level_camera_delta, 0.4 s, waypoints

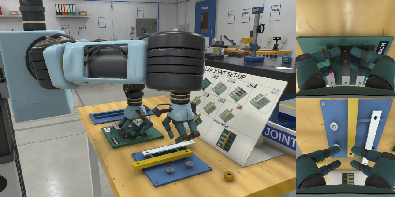R 92 338 669, 0 100 0, -40 0 92, 22, tips 19 -19 109, 19 19 109, -19 19 109, -19 -19 109. L -59 404 866, -1 100 1, -92 0 -39, 18, tips 19 17 109, 19 -17 109, -19 -17 109, -19 17 109. Base. Camera 425, -1 28 96, 100 2 0

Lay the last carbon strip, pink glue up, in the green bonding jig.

R500500500500500500501t500500500i500500500m500500500r500499500 L501484503500498499509t500504500i500495500m500495500r500505500 B500500500
